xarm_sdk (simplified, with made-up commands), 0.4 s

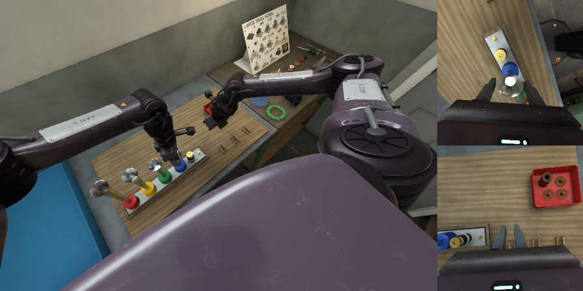R 509 -268 141, 38 6 -92, 14 -99 0, 16. L 452 -54 154, 0 0 -100, -92 38 0, 62. Camera 113 -39 751, 41 -27 -87, -55 -83 0
right.set_servo_cartesian([508.6, -267.6, 141.0, -179.8, -22.3, 8.0])
right.set_gripper_position(127)
left.set_servo_cartesian([452.4, -54.3, 154.1, 179.9, -0.3, -112.5])
left.set_gripper_position(477)

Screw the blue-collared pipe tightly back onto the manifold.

right.set_servo_cartesian([508.5, -267.9, 141.1, -179.7, -22.4, 8.0])
left.set_servo_cartesian([451.2, -54.9, 153.5, 179.9, -0.2, -62.2])
left.set_gripper_position(168)
